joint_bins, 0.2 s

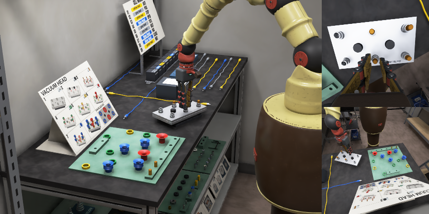R joints 52 42 32 68 0 37 -3, 439 -529 87, 0 0 -100, -75 -66 0, 23. Torso joints 414. Camera 510 1630 1006, 2 -92 -40, -100 -2 -1

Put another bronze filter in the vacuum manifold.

128 123 128 131 128 130 128 44 128
